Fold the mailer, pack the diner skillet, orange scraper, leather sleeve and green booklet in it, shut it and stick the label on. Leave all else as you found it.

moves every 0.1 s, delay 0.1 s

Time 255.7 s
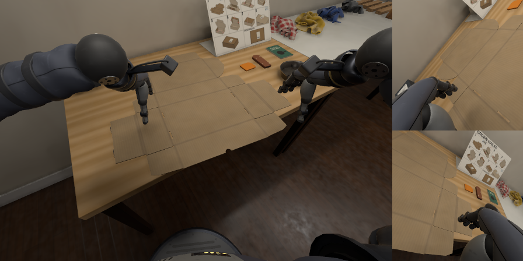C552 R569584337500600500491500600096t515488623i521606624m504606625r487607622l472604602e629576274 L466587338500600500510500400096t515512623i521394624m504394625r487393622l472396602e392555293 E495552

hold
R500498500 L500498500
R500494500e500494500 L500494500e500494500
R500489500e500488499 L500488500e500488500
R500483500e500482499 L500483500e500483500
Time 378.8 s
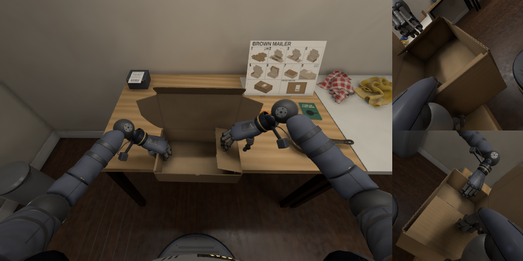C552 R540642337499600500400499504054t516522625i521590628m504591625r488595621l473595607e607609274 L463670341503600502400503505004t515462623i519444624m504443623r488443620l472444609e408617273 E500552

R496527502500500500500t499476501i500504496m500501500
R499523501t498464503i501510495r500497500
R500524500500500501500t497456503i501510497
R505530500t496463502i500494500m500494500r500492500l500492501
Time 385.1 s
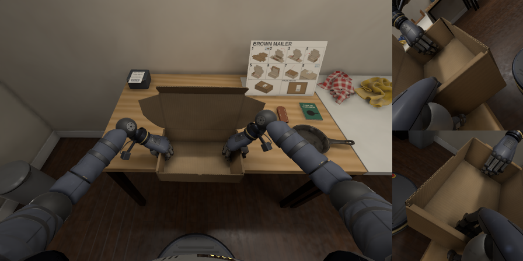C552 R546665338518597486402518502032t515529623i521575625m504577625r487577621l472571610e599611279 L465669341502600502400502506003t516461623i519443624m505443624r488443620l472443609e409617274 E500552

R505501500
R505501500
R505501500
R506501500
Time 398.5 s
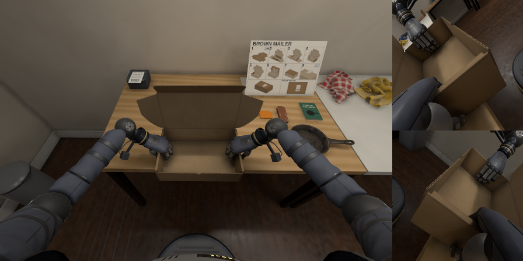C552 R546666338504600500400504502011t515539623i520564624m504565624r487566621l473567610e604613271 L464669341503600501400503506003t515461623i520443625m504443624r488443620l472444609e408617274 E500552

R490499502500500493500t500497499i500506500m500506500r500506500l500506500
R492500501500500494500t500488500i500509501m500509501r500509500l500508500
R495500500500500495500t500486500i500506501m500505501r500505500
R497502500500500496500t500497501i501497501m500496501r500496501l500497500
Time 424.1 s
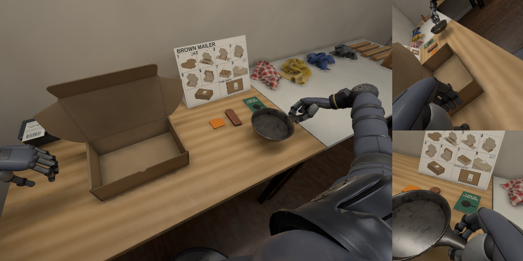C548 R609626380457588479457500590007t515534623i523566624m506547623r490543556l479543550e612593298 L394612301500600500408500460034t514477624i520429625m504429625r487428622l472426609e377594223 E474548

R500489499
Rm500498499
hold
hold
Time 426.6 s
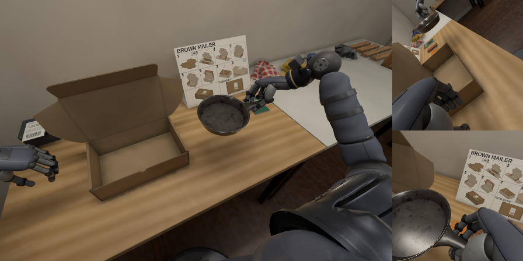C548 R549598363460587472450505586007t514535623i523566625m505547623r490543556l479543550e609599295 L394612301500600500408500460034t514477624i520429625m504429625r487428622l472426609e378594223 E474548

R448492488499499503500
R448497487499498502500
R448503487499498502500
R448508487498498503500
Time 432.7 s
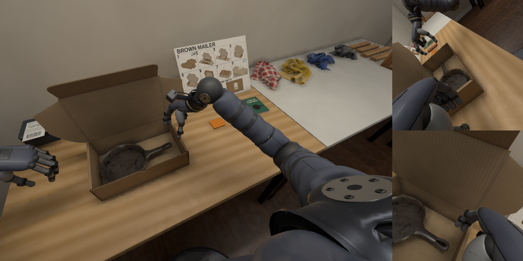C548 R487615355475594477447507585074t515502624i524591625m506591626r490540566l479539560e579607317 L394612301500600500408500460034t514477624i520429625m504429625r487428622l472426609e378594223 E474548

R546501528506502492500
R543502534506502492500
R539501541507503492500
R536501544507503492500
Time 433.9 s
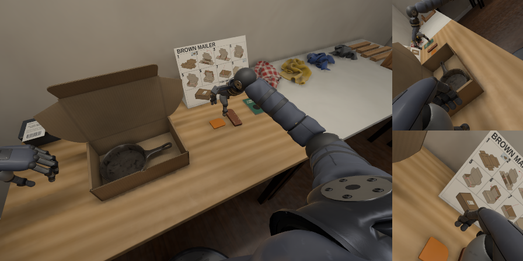C548 R527629395501600500456500590074t515502624i524591625m506591626r490540566l479539560e591599316 L394612301500600500408500460034t514477624i520429625m504429625r487428622l472426609e378594223 E474548

hold
hold
R500500500
hold
R501501501
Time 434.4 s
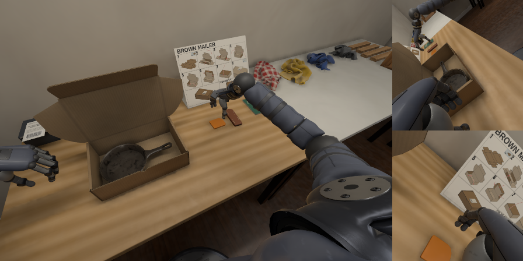C548 R527630395501600500456500590074t515502624i524591625m506591626r490540566l479539560e591599316 L394612301500600500408500460034t514477624i520429625m504429625r487428622l472426609e378594223 E474548

R501501502
hold
hold
hold
R500518499
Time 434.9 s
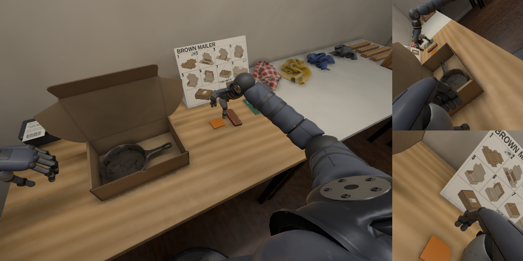C548 R527630396501600500456500590074t515502624i524591625m506591626r490540566l479539560e591599316 L394612301500600500408500460034t514477624i520429625m504429625r487428622l472426609e378594223 E474548

R500535499500501500500
R500538499
R501531500
R501525499
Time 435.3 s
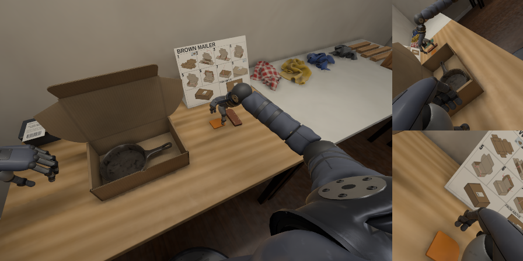C548 R527641395500600500457500590074t515502624i524591625m506591626r490540566l479539560e590603313 L394612301500600500408500460034t514477624i520429625m504429625r487428622l472426609e378594223 E474548

R500519500
R500511500
R500504499
hold
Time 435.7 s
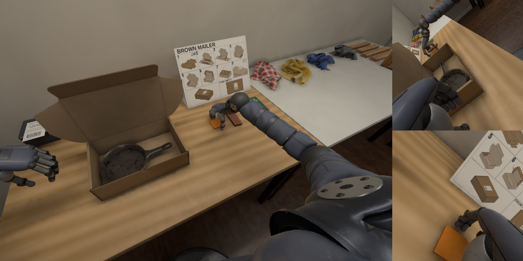C548 R528649396500600501457499590074t515502624i524591625m506590625r490540566l479539560e589605312 L394612301500600500408500460034t514477624i520429625m504429625r487428622l472426609e378594224 E474548

Rt500504500i500495500m500496500
Rt500505500i500494500m500495500
Ri500494500
Rt500506500i500494500m500495500
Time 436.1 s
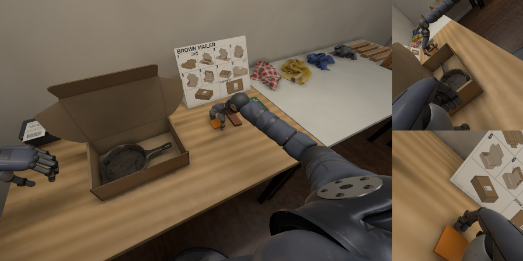C548 R528649396500600501457499590068t515504624i524586625m506589625r490540566l479539560e589605312 L394612301500600500408500460034t514477624i520429625m504429625r487428622l472426609e378594224 E474548

Ri500495500m500495500
Rt500506500i500495500
Rt501506500i500495500m500495500
Rt501506500i500495500
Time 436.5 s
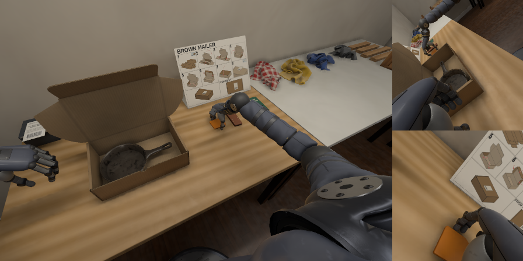C548 R528649396500600501457500590062t514506624i524580625m506586625r490540566l479539560e589605312 L394612301500600500408500460034t514477624i520429625m504429625r487428622l472426609e378594224 E474548

Rt501506500i500495500m500495500
Rt500506500i500495500m500495500
Rt500507500i500495500
Rt500502500i499500500m500496500
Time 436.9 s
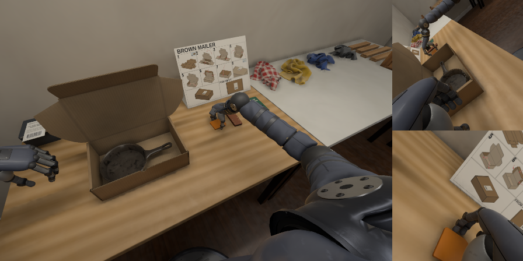C548 R528649396500600501457500590056t515508624i524577625m506580625r490540566l479539560e589605312 L394612301500600500408500460034t514477624i520429625m504429625r487428622l472426609e378594224 E474548

Rm500496501
Rm500496501
Rt501503500m500501500
Rt501510500i500496499m500498499r500500499l500500499
Rt501517499i500493499m500495499r500500497l500500497
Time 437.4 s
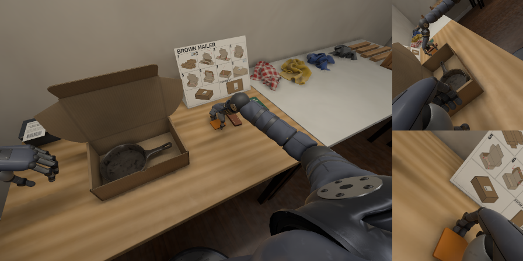C548 R527649396500600501457499590054t514509624i523577625m506578625r490540566l479539560e589605312 L394612301500600500408500460034t514477624i520429625m504429625r487428622l472426609e378594224 E474548

Rt501521498i500490499m500492498
Rr500500497l501500497
Ri499490499m500492498r500500497l501501497
R500504500
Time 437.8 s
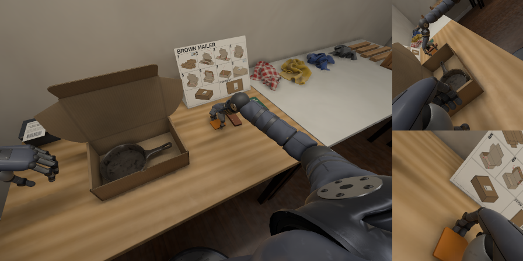C548 R528649396500600501457500590051t514510624i524576625m506577625r491540562l479539556e589605312 L394612301500600500408500460034t514477624i520429625m504429625r487428622l472426609e378594224 E474548

Rr500500497l500500498
Rr500500497l500500498
hold
hold
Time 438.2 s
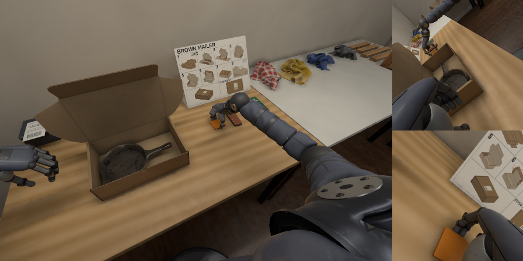C548 R527649396500600501457500590051t514510624i523576625m506577625r491540558l479540552e589605312 L394612301500600500408500460034t514477624i520429625m504429625r487428622l472426609e378594224 E474548

Rr499501499l500501498
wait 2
R500502500t502520498r500501499l500501499
R500494500
R500482500
R500465500r500502499
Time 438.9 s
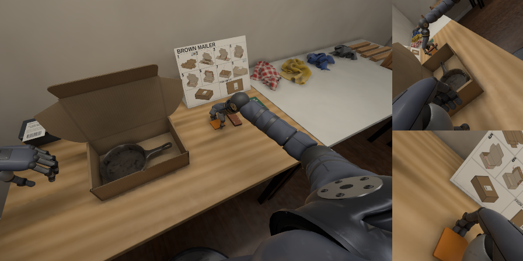C548 R527648395500600500457500590051t514511624i523576625m506577625r490541557l478542551e589605312 L394612301500600500408500460034t514477624i520429625m504429625r487428622l472426609e378594223 E474548

R500454500e506482510
R501450500
R500455500
R500473500
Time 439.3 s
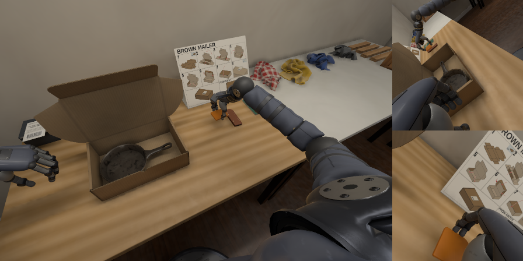C548 R528631395501600501457500590051t515511624i523576625m506577625r490543556l478542551e592599316 L394612301500600500408500460034t514477624i520429625m504429625r487428622l472426609e378594223 E474548

R500491500
R500499500
hold
R500497499
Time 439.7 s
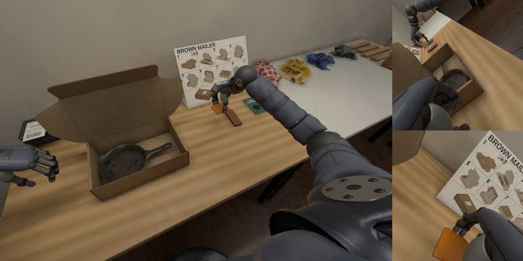C548 R528624395500600500457500590051t515511624i523576625m506577625r490543556l478542551e592596317 L394612301500600500408500460034t514477624i520429625m504429625r487428622l472426609e378594223 E474548

R496484495500499500500
R490471489500498500500
R476477475500496500500
R464491461500493500500
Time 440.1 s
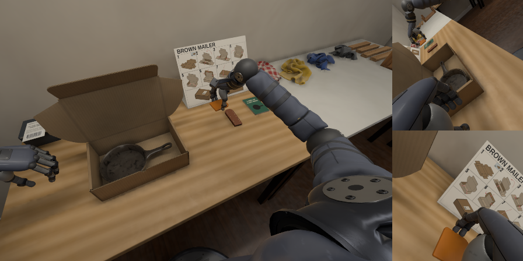C548 R524616392500600500455500589051t515511624i523576625m506577625r490543556l478542551e591595319 L394612301500600500408500460034t514477624i520429625m504429625r487428622l472426609e378594223 E474548

R458499454499492500500
R457501453499491500500
R457501453500491500500
R456500453500492500500
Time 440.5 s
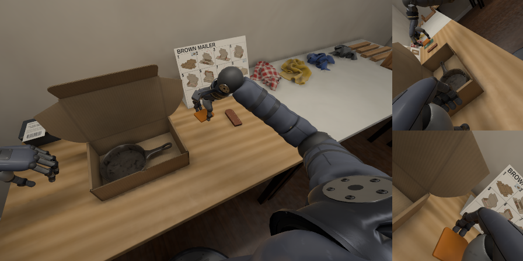C548 R506615372500600500444500583051t515511624i523576625m506577625r490543556l478542551e587598319 L394612301500600500408500460034t514477624i520429625m504429625r487428622l472426609e378594223 E474548

R455499456499492500500
R453500459499491500500
R450500464500491500500
R447500470500492500500
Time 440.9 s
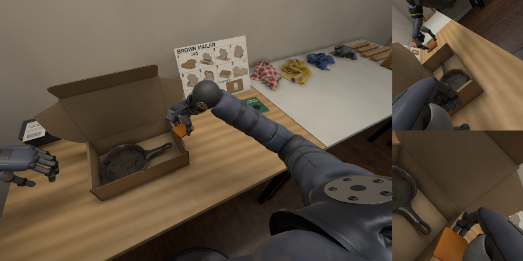C548 R483615351501600501433500574051t515511624i523576625m506577625r490543556l478542551e569605322 L394612301500600500408500460034t514477624i520429625m504429625r487428622l472426609e378594223 E474548

R444500475499492501500
R441500478499491501500
R440500480500491500500
R440500480500492500500
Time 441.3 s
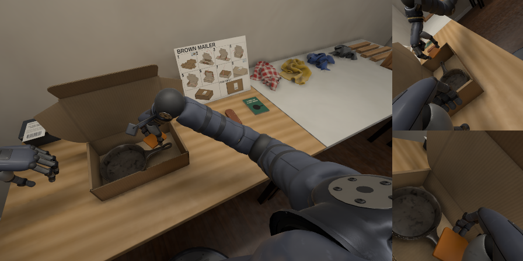C548 R461615342500600500425501566051t515511624i523576625m506577625r490543556l478542551e552606324 L394612301500600500408500460034t514477624i520429625m504429625r487428622l472426609e378594223 E474548

R444503482500493501500
R451508485501493501500
R463519490501495501500t500519498e476500494
R476530495500497501500
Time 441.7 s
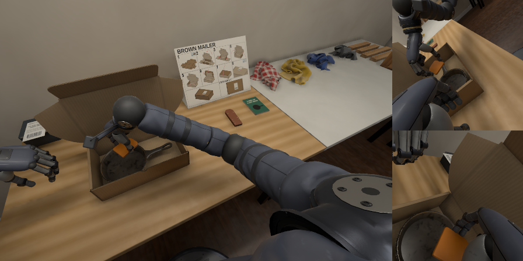C548 R438618335501600500418501558051t515511624i523576625m506577625r490543556l478542551e531605322 L394612301500600500408500460034t514477624i520429625m504429625r487428622l472426609e378594223 E474548

R488540500
R496547503
R499546504
R500540503
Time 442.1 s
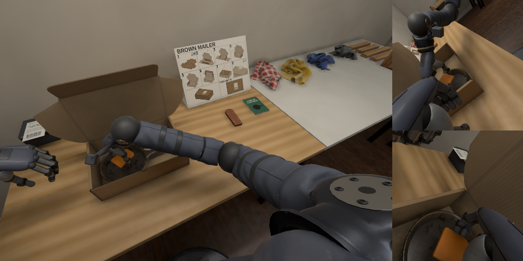C548 R432635334501600500417501556051t514511624i523576625m506577625r490543556l478542551e529609318 L394612301500600500408500460034t514477624i520429625m504429625r487428622l472426609e378594223 E474548

R501531502
R501523501t501514499i500493499m500494499
R501512500t500505500i500498500m500498500
Rt500499500i500501500m500501500
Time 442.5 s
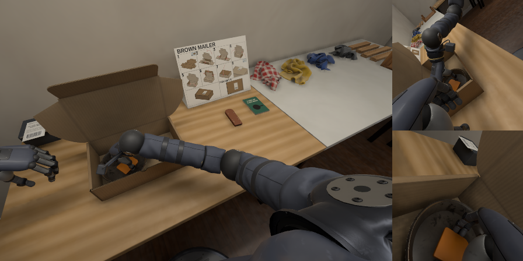C548 R432647335500600500417500556051t513510624i524576625m506577625r490543556l478542551e531614314 L394612301500600500408500460034t514477624i520429625m504429625r487428622l472426609e378594223 E474548

Rt500498500i500503500m500502500
Rt500497500i500504500m500503500
Rt500496500i500505500m500504500
Rt501490500i500515500m500513500r500498504l500499504
Rt502490500i500517500m500515500r500499504l500499503
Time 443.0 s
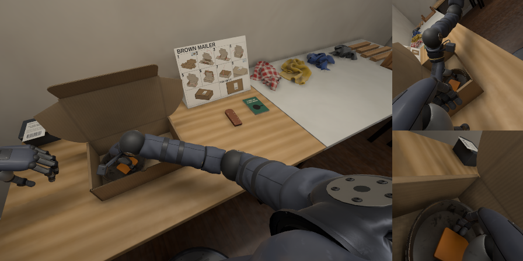C548 R432647335500600500417500556059t513507624i523580625m506581625r490543556l478542551e531614314 L394612301500600500408500460034t514477624i520429625m504429625r487428622l472426609e378594224 E474548

Rt502492500i500516499m500513500r500498507l501498505
R501503501500500499500t501501500i500509499m500509500l500500503
Rt501505500i500498500m500499500r500499505l501499505
Rt500512501i500491501m500493501r500500501l500500502
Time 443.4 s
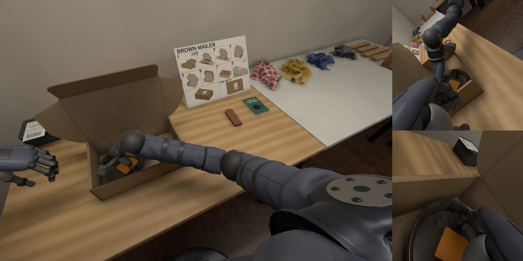C548 R432647335500600501417499556083t515498624i524598625m506594624r490540563l478540556e532614314 L394612301500600500408500460034t514477624i520429625m504429625r487428622l472426609e378594224 E474548

Rt501518501i500487501m500489500r500501498l501500499
Rt501518501i500490501m500490500r500500497
Rt501513500m500496500r500500497l501500498
Rt500506500i499500500m500501501r500500497l500500498
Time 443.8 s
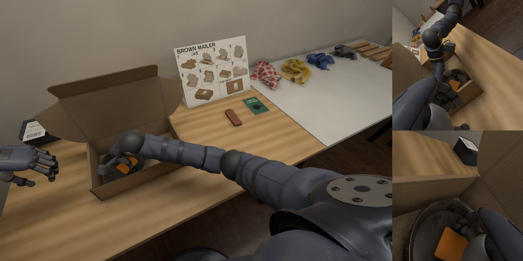C548 R432647335500600500417500556059t515510625i524585626m506583625r490541562l479540556e531614315 L394612301500600500408500460034t514477624i520429625m504429625r487428622l472426609e377594224 E474548

Rt500500499i500502499m500504500l500500498
Rt500497499i500503499m500504500r500500497l500500498
Rt500496500i500504500r499501499l500501498
R501503500t500495500m500503500l500501500
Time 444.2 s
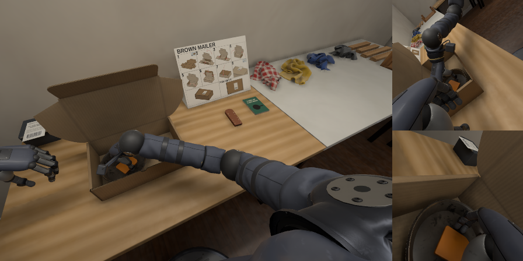C548 R432647335500600500417500556062t515511625i523588626m506587625r490541559l479541553e531614314 L394612301500600500408500460034t514477624i520429625m504429625r487428622l472426609e378594224 E474548

R501503500i500502500r500501502l500500502
Rt500495500r500500502l500500502
Rt500495500i500502500m500502500r500500502
Rt500493500i500504500m500504500r500498503l500500502
Rt500492500i500504500m500505501r500498504
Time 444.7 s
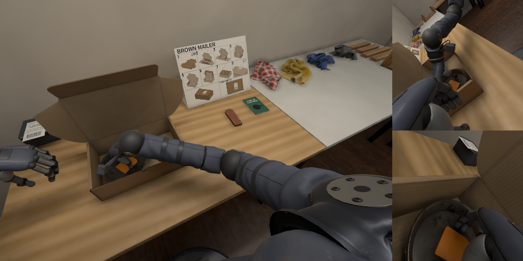C548 R432647335500600500417500556067t515508625i523590626m506589625r490541561l478541555e531614314 L394612301500600500408500460034t514477624i520429625m504429625r487428622l472426609e378594224 E474548

Rt500493500i500504500
Rt500495500m500504501r500500502l500500502
Rt500498500
Rm500504501r500501501
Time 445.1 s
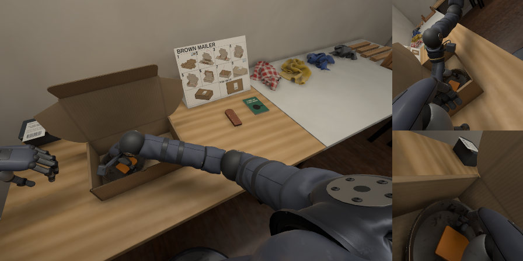C548 R432647335500600501417499556079t515499625i523594626m506592625r490540565l478540558e531614314 L394612301500600500408500460034t514477624i520429625m504429625r487428622l472426609e377594224 E474548

Rt500501500m500505501r500501501l500499501
Rl501499501
Rm500505500
hold
Rm499505500
R501500500t500503500i500497500m500499500
R501486500t500506500i500498500m500497500
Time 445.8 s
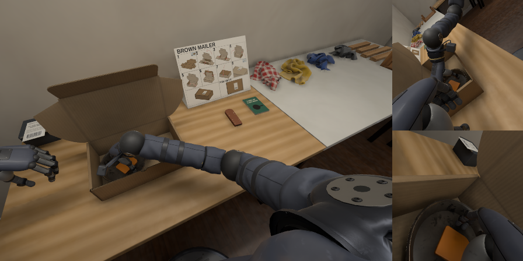C548 R432647335500600501417499556080t515500625i523594626m506595625r490540566l479540559e531614314 L394612301500600500408500460034t514477624i520429625m504429625r487428622l472426609e378594224 E474548

R500468501t500512501i500495501m500492500r500500497l500500498
R499451501t500518500i500491501m500489500e492482515
R501443500t500500499i500498499m500497500r500500501l500499501e490478517
R509446503500504500500t500496499i500500499m500498500e495481514
